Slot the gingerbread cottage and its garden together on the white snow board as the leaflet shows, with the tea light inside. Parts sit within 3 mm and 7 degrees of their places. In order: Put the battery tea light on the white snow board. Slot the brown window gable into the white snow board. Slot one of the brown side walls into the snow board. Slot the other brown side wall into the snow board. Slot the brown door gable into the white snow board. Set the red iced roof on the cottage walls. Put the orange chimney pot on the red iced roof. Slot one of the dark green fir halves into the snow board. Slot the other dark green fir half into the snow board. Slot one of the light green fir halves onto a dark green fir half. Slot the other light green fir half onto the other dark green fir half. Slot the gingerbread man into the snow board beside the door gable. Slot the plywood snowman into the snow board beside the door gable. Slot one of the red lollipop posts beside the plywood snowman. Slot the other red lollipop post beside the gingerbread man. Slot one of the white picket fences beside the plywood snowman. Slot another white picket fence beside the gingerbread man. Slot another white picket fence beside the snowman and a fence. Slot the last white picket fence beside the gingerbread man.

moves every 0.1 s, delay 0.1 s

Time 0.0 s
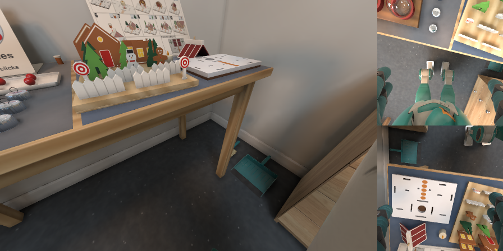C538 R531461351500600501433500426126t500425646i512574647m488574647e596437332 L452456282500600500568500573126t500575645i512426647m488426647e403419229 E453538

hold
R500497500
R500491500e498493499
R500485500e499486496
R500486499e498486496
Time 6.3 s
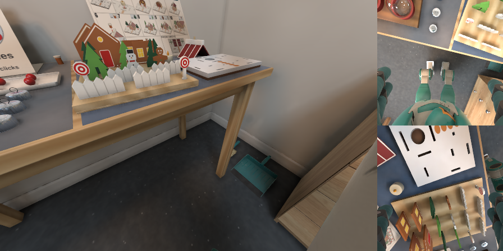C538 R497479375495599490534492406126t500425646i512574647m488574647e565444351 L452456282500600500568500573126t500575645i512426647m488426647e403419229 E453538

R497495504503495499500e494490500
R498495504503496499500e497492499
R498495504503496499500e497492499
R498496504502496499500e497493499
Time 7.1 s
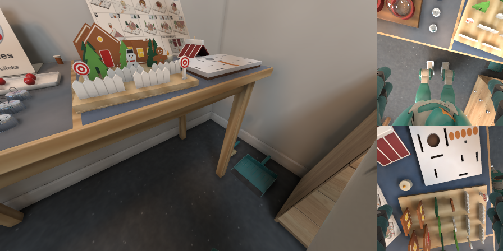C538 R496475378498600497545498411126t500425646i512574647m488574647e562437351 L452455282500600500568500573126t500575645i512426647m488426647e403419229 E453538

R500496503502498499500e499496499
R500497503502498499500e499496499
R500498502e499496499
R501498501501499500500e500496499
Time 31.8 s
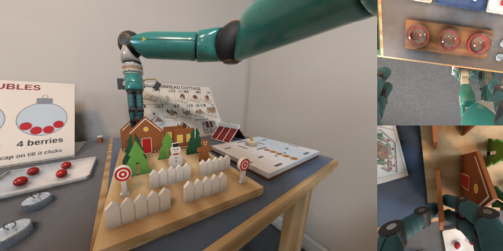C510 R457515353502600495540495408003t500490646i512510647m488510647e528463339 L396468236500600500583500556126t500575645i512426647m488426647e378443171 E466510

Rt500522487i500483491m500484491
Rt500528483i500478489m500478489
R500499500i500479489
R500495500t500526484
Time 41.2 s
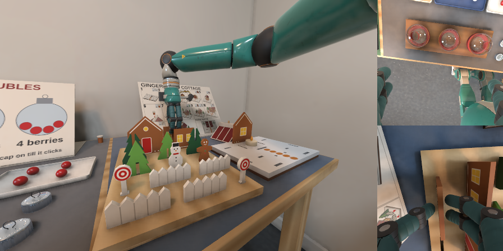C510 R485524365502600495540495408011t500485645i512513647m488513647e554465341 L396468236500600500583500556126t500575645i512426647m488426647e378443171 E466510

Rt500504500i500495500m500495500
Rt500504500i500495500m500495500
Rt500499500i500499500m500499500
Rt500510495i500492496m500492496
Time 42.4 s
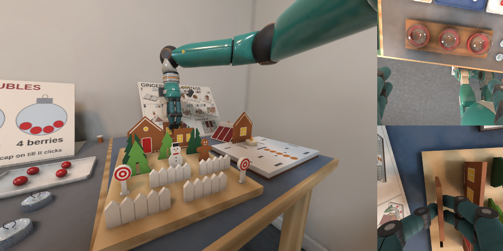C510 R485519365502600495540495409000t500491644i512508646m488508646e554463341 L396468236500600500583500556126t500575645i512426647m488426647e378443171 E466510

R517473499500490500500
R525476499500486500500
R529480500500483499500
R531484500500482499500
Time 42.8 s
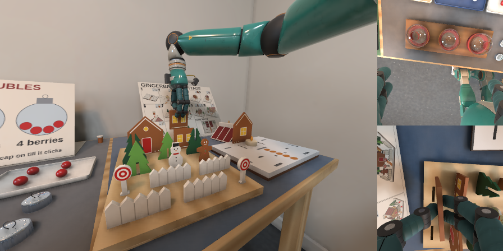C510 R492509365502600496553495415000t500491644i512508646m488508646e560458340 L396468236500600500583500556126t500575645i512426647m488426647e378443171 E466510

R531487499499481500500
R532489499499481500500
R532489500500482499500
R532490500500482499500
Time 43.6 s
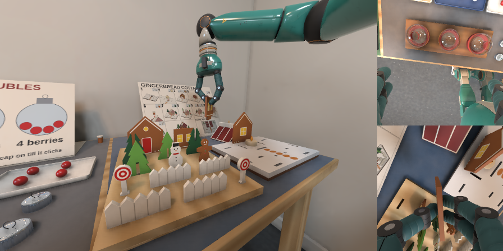C510 R520498364505600498590494456000t500491644i512508646m488508646e582453332 L396468236500600500583500556126t500575645i512426647m488426647e378443171 E466510

R531490499500481499500
R532490499500481499500
R532489499499482500500
R532489500499482500500
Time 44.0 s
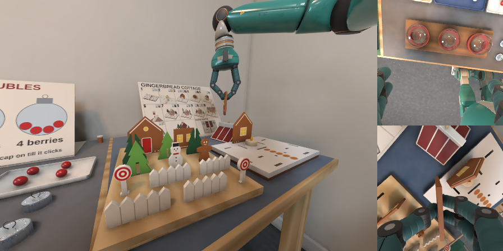C510 R534494364507600500598493482000t500491644i512508646m488508646e591451326 L396468236500600500583500556126t500575645i512426647m488426647e378443171 E466510

R531490500500481499500
R532490499500481499500
R532492499500482500500
R531496500500482500500
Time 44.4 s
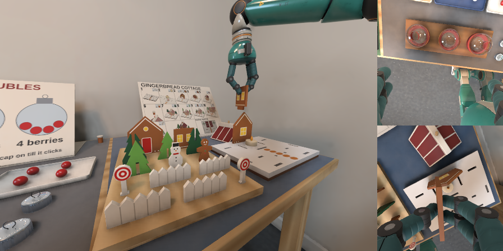C510 R548489364508600501599492510000t500491644i512508646m488508646e600448318 L396468236500600500583500556126t500575645i512426647m488426647e378443171 E466510

R529504500500483499500
R526514500500485499500
R522525500500487500500e514499482
R518535500500489500500e512501485
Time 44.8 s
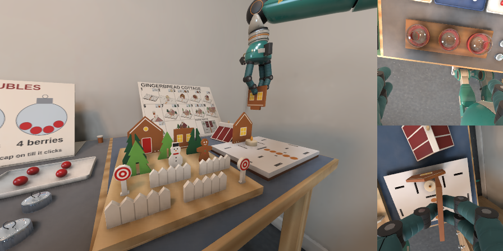C510 R560491363508600503593491534000t500491644i512508646m488508646e607446309 L396468236500600500583500556126t500575645i512426647m488426647e378443171 E466510

R513541500500492500500
R507542500500496500500
R504538500501498500500
R502530500
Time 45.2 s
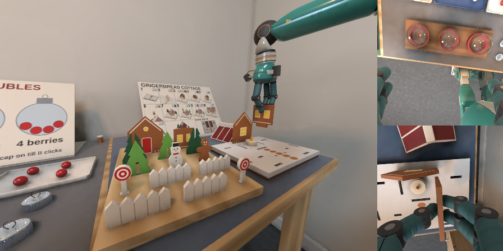C510 R566508363508600504589491546000t500491644i512508646m488508646e610446305 L396468236500600500583500556126t500575645i512426647m488426647e378443171 E466510

R500522499500500500500
R499514500
R500508500
R500503500
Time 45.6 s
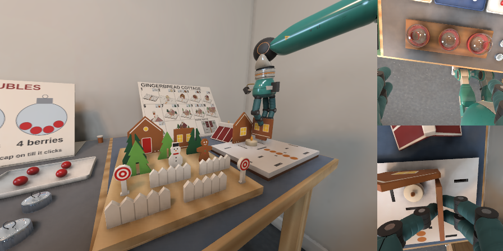C510 R567518363508600504588491546000t500491644i512508646m488508646e610446306 L396468236500600500583500556126t500575645i512426647m488426647e378443171 E466510

hold
hold
R500500501
R500501502
R499502503500500501500
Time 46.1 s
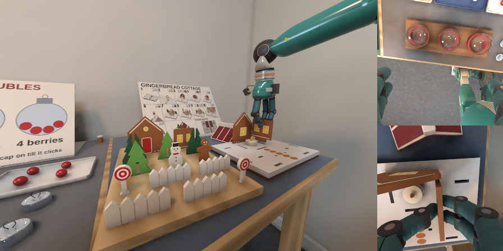C510 R567519363508600505588491546000t500491644i512508646m488508646e610446306 L396468236500600500583500556126t500575645i512426647m488426647e378443171 E466510

R499502502
R500504501
R500506500
R500506500
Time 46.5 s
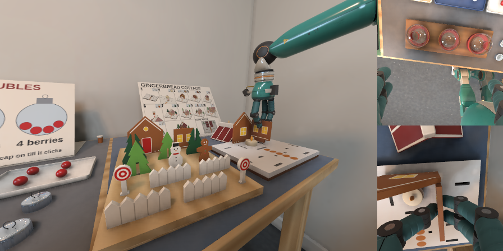C510 R566520364507600505588492546000t500491644i512508646m488508646e610446306 L396468236500600500583500556126t500575645i512426647m488426647e378443171 E466510

R500506500
hold
hold
hold
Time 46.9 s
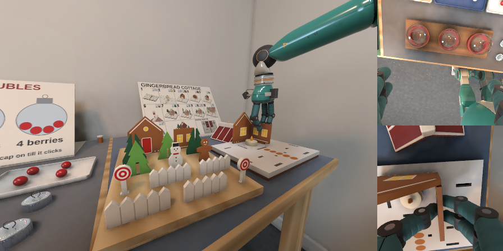C510 R567522364507600505588492546000t500491644i512508646m488508646e609447307 L396468236500600500583500556126t500575645i512426647m488426647e378443171 E466510

R500503500
R500505500
R500505500
R500504500
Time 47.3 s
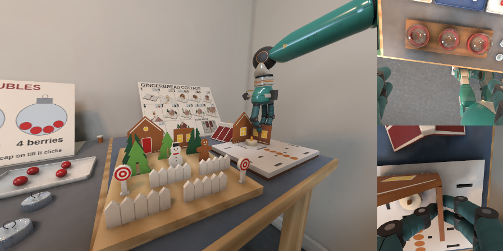C510 R567523364507600505588492546000t500491644i512508646m488508646e609447307 L396468236500600500583500556126t500575645i512426647m488426647e378443171 E466510

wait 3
Rt500513494i500489495m500489495
Rt500499500i500499500m500499500
Rt500499500i500501500m500501500
R500503500t500498500i500503500m500503500
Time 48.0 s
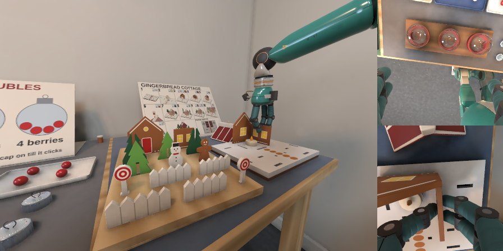C510 R567524364507600505588492546002t500489645i512508646m488508646e609447307 L396468236500600500583500556126t500575645i512426647m488426647e378443171 E466510

Rt500497500i500504500m500504500
Rt500495500i500506500m500506500
Rt500495500i500506500
Rt500497501i500504500m500504500
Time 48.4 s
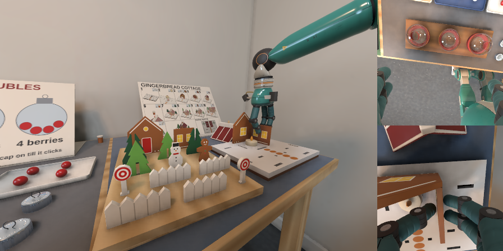C510 R566525364507600505588492546011t500485645i512513646m488513646e609447307 L396468236500600500583500556126t500575645i512426647m488426647e378443171 E466510

hold
hold
R500496500
R500491500
R499483500t500499500
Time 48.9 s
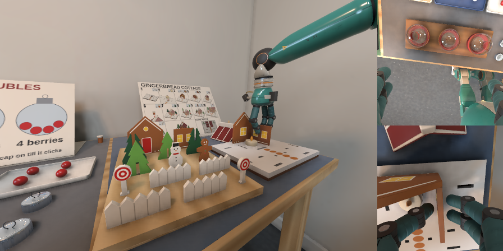C510 R566524364507600505588492546016t500483646i512516646m488516646e609447307 L396468236500600500583500556126t500575645i512426647m488426647e378443171 E466510

R498475500500501500500
R496467499500503500500
R492463498500506500500
R487466498500509500500
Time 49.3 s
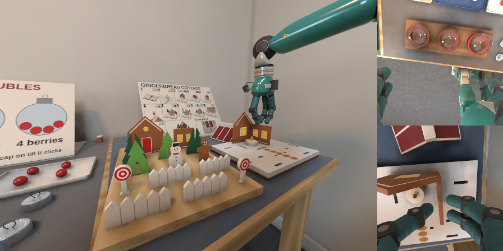C510 R565514364507600505589492545017t500482646i512516646m488516646e610446306 L396468236500600500583500556126t500575645i512426647m488426647e378443171 E466510

R482474498500512500500
R478483497499515500500
R475491496499516500500
R473498496500517500500
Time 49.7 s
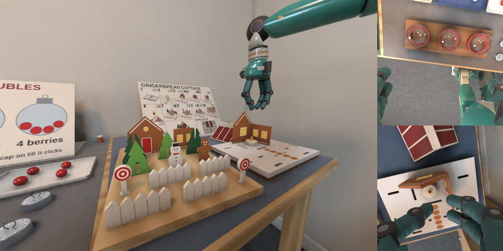C510 R558502363507600503596492528017t500482646i512516646m488516646e607446309 L396468236500600500583500556126t500575645i512426647m488426647e378443171 E466510

R473502496500518500500
R473504496500519500500
R473505496500518500500
R473505497500518501500
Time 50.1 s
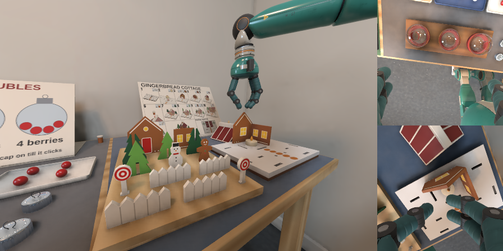C510 R547502361508600501600492502017t500482646i512516646m488516646e602449316 L396468236500600500583500556126t500575645i512426647m488426647e378443171 E466510

R473505497500518501500
R473504496500518501500e484503514
R473504496500518500500e483500513
R473504496500519500500e481502514
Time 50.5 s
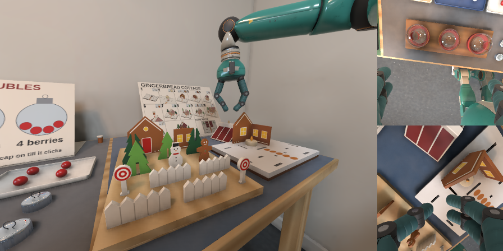C510 R535504360507600499597494475017t500482646i512516646m488516646e595451323 L396468236500600500583500556126t500575645i512426647m488426647e378443171 E466510

R473505496500519500500
R474505496500518501500
R474505496500518501500
R473504496500518501500
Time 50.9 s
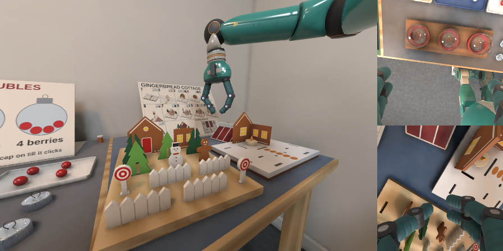C510 R523506358506600498586494450017t500482646i512516646m488516646e587452329 L396468236500600500583500556126t500575645i512426647m488426647e378443171 E466510

R473504496500518500500
R473505496500518500500
R473506496500518500500
R473508496501518501500
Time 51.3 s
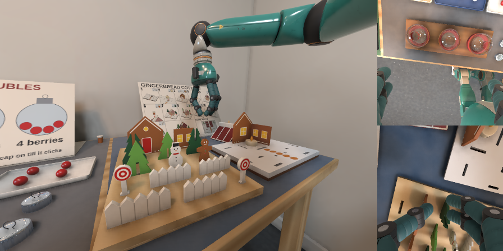C510 R511508356504600496569494428017t500482646i512516646m488516646e579454334 L396468236500600500583500556126t500575645i512426647m488426647e378443171 E466510

R474511496501517501500
R477516497500516500500
R481521497500514500500
R486523498500510500500
